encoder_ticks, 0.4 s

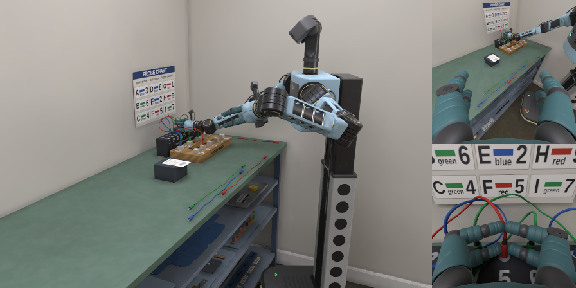R joints 45 47 -65 58 132 39 36, 698 -498 137, 90 -43 -5, -43 -90 0, 0, tips 19 -6 109, 19 8 108, -19 12 108, -19 -10 108. L joints 139 106 -112 82 -37 103 -160, 359 463 391, 31 -86 -40, -94 -34 0, 112, tips 19 66 131, 19 -66 131, -19 -66 131, -19 66 131. Torso joints 774. Base. Camera 443 1759 685, 1 -96 -28, -100 -1 0
2562,2583,1308,2704,3552,2486,2457,0,19,-6,109,19,8,108,-19,12,108,-19,-10,108,3625,3250,778,2980,1626,3222,223,112,19,66,131,19,-66,131,-19,-66,131,-19,66,131,774,0,0,2048

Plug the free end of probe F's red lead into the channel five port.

2560,2583,1309,2704,3552,2485,2456,0,19,5,100,19,-8,95,-19,-4,96,-19,5,95,3626,3248,778,2981,1626,3220,226,112,19,66,131,19,-66,131,-19,-66,131,-19,66,131,773,0,0,2048
